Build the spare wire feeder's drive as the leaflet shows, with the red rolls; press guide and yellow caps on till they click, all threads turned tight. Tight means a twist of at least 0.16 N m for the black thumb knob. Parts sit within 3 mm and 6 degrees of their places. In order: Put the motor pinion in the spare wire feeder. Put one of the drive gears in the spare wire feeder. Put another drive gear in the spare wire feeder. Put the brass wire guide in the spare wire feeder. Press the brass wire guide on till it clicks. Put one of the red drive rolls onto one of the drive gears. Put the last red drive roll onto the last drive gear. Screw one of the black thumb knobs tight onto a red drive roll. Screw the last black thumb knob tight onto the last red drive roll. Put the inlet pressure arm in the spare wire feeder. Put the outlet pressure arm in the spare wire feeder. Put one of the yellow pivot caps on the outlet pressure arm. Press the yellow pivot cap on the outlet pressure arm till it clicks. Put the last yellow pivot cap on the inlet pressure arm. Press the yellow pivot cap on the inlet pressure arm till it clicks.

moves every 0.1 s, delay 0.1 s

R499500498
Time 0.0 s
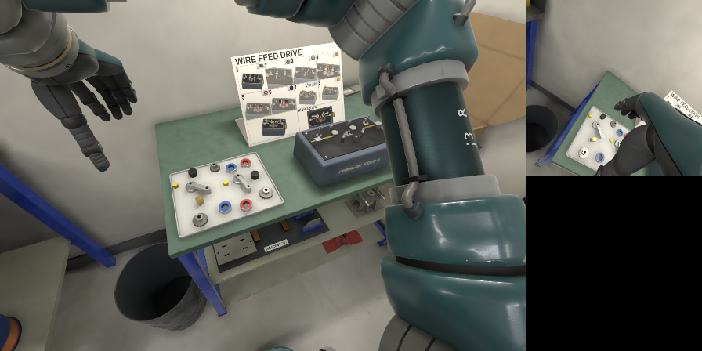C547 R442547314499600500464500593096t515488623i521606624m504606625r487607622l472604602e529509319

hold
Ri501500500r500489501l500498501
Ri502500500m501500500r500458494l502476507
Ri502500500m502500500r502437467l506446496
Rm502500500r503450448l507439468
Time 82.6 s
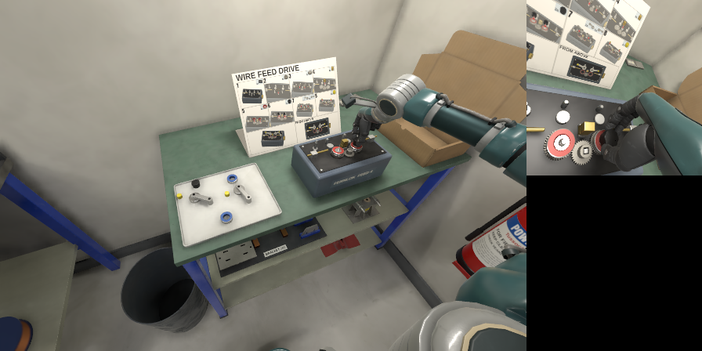C547 R573608390500600500515500599019t515528625i525560626m506562625r490543556l478542551e608556291

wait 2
Rt501515496m500495498
R500499498t501514497m500496499
Rt500506499i499496499m500498499
Rt501500500i500501500m500500499
Rt500499500m500501500
Rt500498500i500502500m500502500
R506500503t500498500i500502500m500502500
R514500511t500496500i500504500m500504500
R511500510m500503500
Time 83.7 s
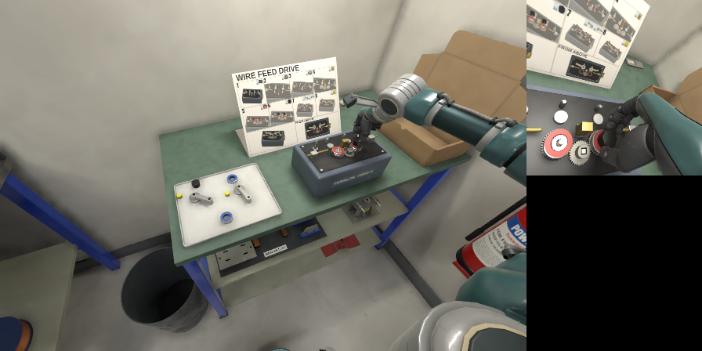C547 R574608391500600500515500599027t516523625i525563626m506565625r490543556l478542551e608556291

R499500504t499501499i500502500
R489500499t500504499
R485499499t501505499
R485499502t504506499
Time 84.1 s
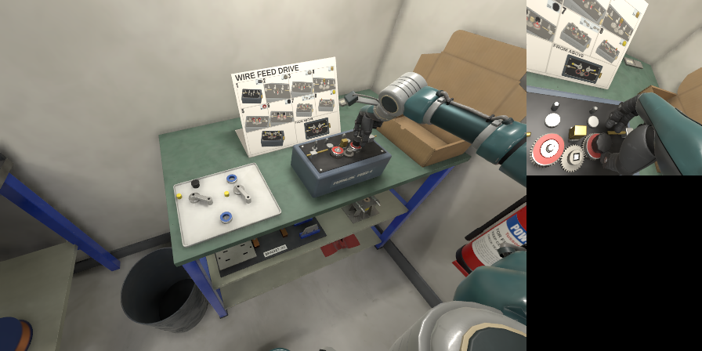C547 R574608393500600500515500599034t511518624i525566626m506567625r490543556l478542551e606557292

R485499504t506507499
R487499494t508509499
R490499478t508512499
R499499475t505510499
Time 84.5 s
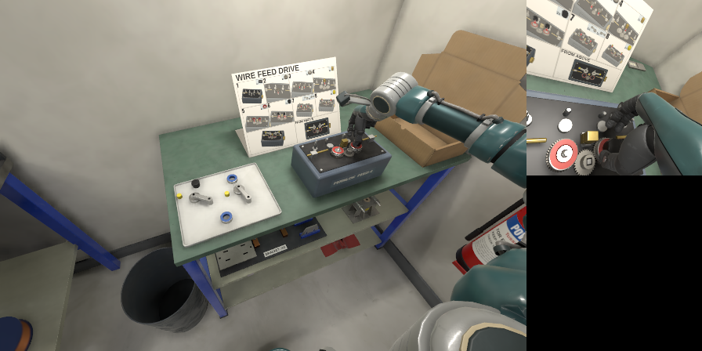C547 R570608392500600500515500599030t516522624i525566626m506567625r490543556l478542551e606557294

R507498484t499502501i499503500r500498504l500499504
R511500493t497499501
R514500496m499491498r500499504
R514500495i500500499m499490497
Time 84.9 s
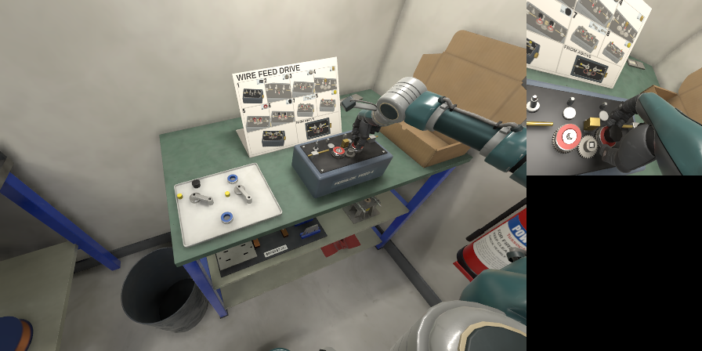C547 R572608387500600501515499599032t516526624i524570626m506574627r490541559l478541554e609556288

R514500494m499490497
R510500505i499494499m500494498l501499500
R506500521i498491498m500501500
R498500523i498492498m501503501
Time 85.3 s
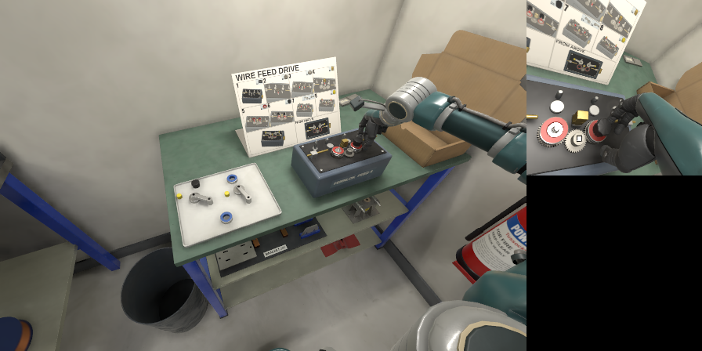C547 R577608388500600500515500599027t516525624i525570626m506564624r490542560l478540555e610556287

R491500511i500499500m501504501r500500502l500500502
R487499500i500501501
R485499498t503504500r500500502
R484499502t506504500r500499501l500500501
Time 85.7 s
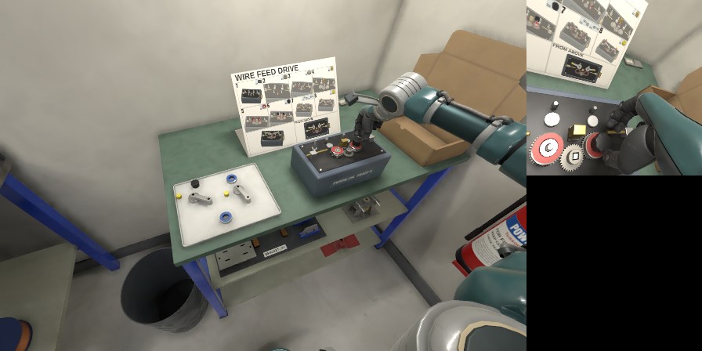C547 R575608393500600500515500599031t509522624i524568625m507568625r490542562l478540556e606557292

R484499505t509506500r500499501
R486500495t511509499
R490500479t512513499
R499500475t507512498
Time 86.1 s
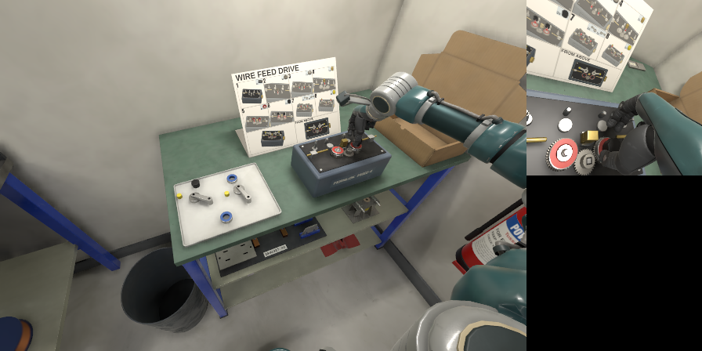C547 R570608392500600500515500599030t517524625i524568626m507568625r490541563l478540557e605557294

R507499484t499501500r500500501l501500501
R511499493t496497500
R514500496t495496501m498492499r500500501
R514500494m498490498
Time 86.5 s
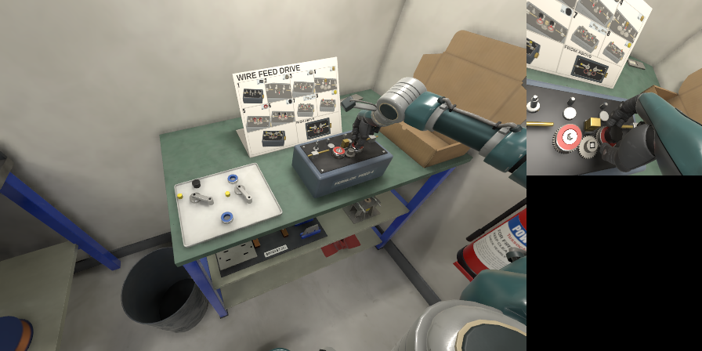C547 R572608387500600501514499599030t517527624i524569626m507574627r490541564l479540558e609556288

R515500493m499490498
R511500504i499494499m500493498
R506501521i498490498m501500500
R497500523i499492499m500503501
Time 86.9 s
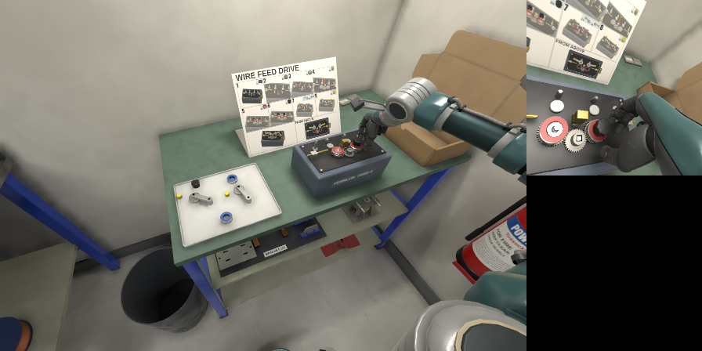C547 R577608388500600500515500599027t515525625i524570626m506564624r490541564l479540558e610556287

R491500511i500499500m500504501r500500501l500500501
R488498500
R486498498t504504499i500502500
R484499502t507504500
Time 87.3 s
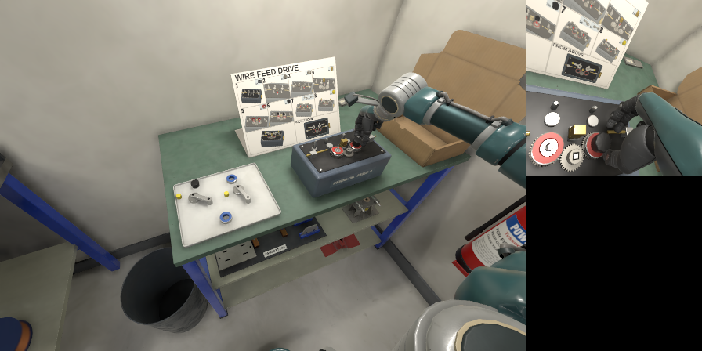C547 R575609393500600500515500599029t509523625i524567625m506567625r490541565l479540559e606557292

R484499505t509505500
R487499506t511509499
Rt512514499
Rt508516498
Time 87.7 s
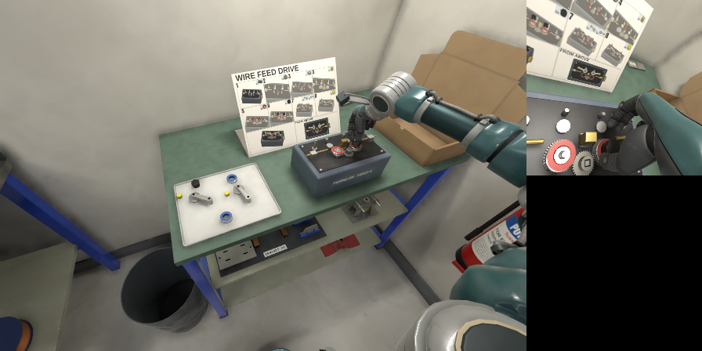C547 R570609394500600500515500599035t516518625i524568625m506568625r490541565l479540559e605558295

Rt503512498
Rt500506498
Rt496498500
Rt494494501
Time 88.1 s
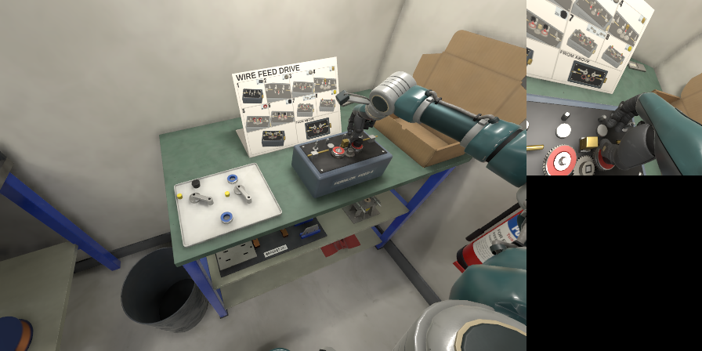C547 R570609394500600500515500599020t521533623i524568625m506568625r490541565l479540559e605558295

R500498498t493493502
Rt493492502
Rt493492501
Rt493492501
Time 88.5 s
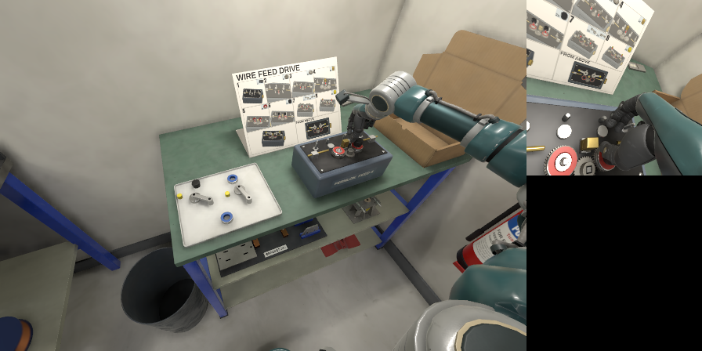C547 R570608394500600500515500599024t518529624i524568625m506568625r490541565l479540559e605558295

Rt492493500
Rt492493500
Rt491494500
hold
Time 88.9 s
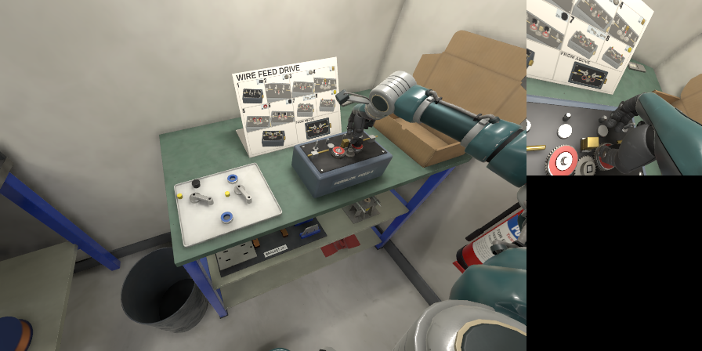C547 R570608394500600500515500599029t517524625i524568625m506568625r490541565l479540559e605558295

R502500491
R500500476t491499500
R502500470t492500499
R504499480t499502500
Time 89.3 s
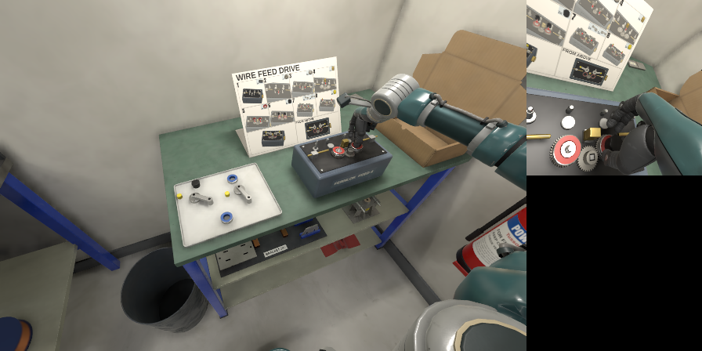C547 R570608389500600500515500599032t510521625i524568625m506568626r490541565l479540559e607557292

R508500492499500500500t505504500
R512501496t506503500m500490497
R514501494m500489497
R515500492t502501500i499496500m500489497
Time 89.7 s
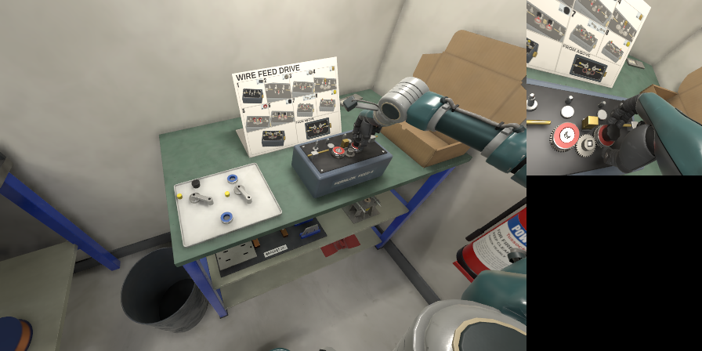C548 R573608386500600501515500599033t513525624i525572626m507572626r490541565l479540559e609556287

R512500499i498492499
R508501516i498489499m500499500
R500501524i498489498m500503501
R492500516i500497499m500504501e491501517
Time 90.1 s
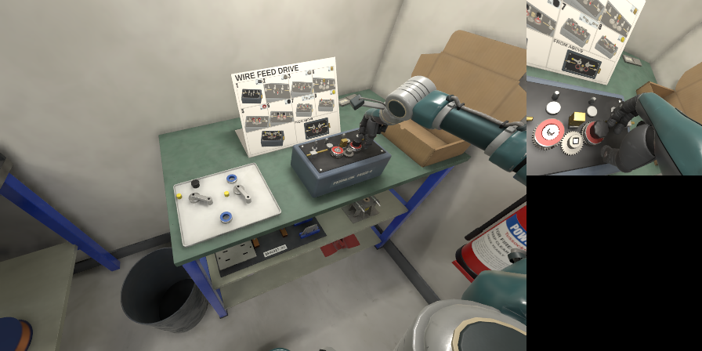C547 R577608390500600500515500599025t514526625i523567626m507564624r490541565l479540559e609557288

R488499503i500502500e496499507
R486498498t503502500e498498505
R485499500
R484499505t508503499
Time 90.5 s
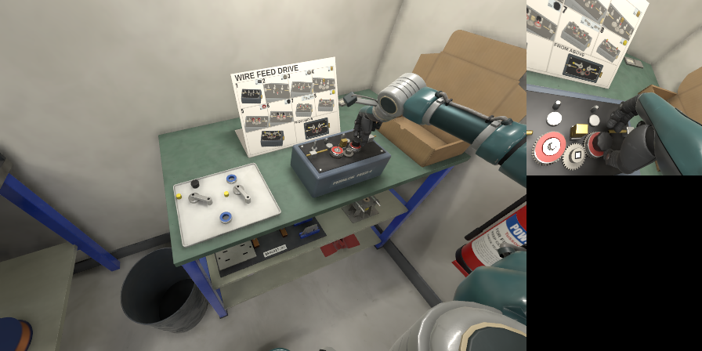C547 R574609392500600499515500599030t509522625i523567625m507567625r490541565l479540559e606557292

R486499499t509507499
R489499484t511511499
R496499475t508513498
R504499480t501504499r500500501
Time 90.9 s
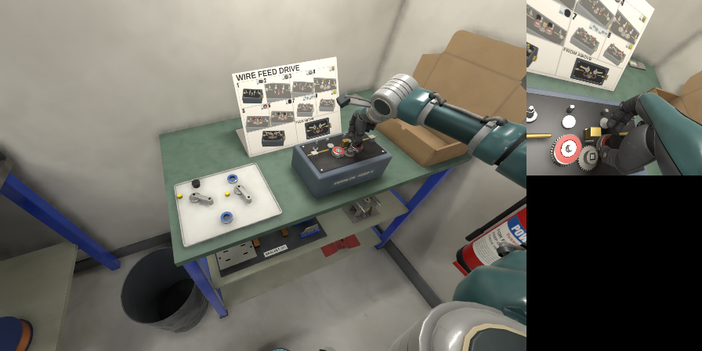C547 R570609389500600500515500599026t518526624i523567625m507568625r490541565l479540559e607557292

R510499491t497499500
R513501495t496497501m499492498
R514501494t497497501m498490498
R515500493m499490498
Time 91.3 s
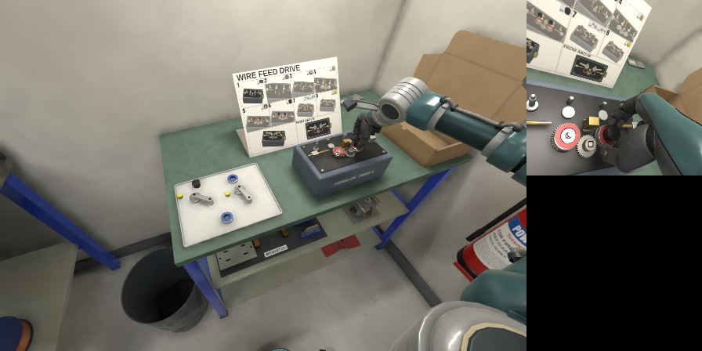C547 R573608386500600501515499599031t516527624i524571626m507573626r490541566l479540559e609556288

R514501499i499494499m499491498
R509501516i499490499m500497499
R501501524i499490498m500502500
R492500516i500497500m501504501
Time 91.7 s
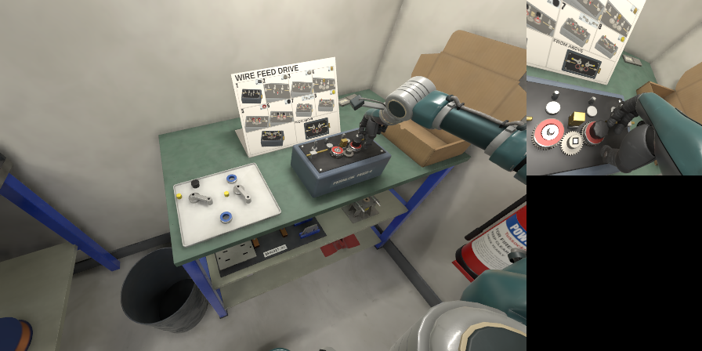C547 R577608390500600500515500599025t515526624i524567625m506564624r490541566l479540559e609556289

R488500502i500501500
R486498497i500503501
R485499500t505503500i500502500
R484499505t508503500
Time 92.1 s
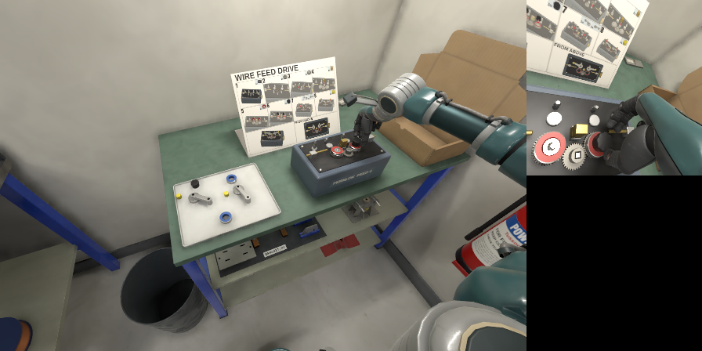C547 R574609392500600499515501599030t509523624i524567625m507568625r490541566l479540559e606557293

R485499499t510506500
R488499483t511511499
R496500475t509513499
R505499481t501504499
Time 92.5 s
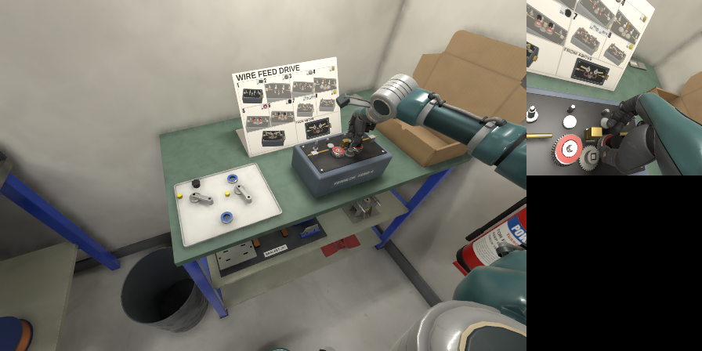C547 R570609389500600500515500599026t518527624i524568625m507568625r490541566l479540559e607557292

R511499491t497499500
R514500495t496497500m498492498
R514500494m498490497
R515500493m499490497
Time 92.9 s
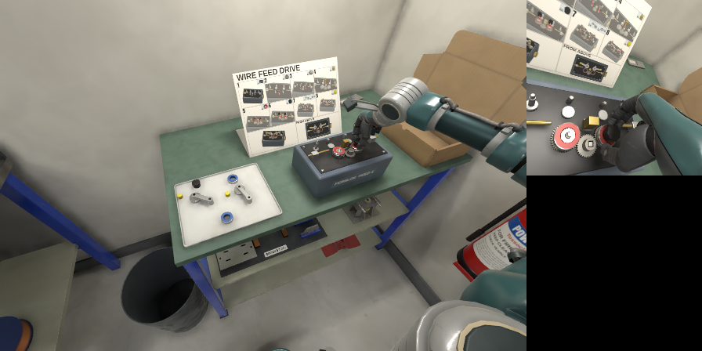C547 R573608386500600500515500599030t516527624i525571626m506573627r490541566l479540559e609556288

R513501499i499494499m500492497
R508501516i498490499m500498500
R501501523i498490498m500503501
R493500516i499497500
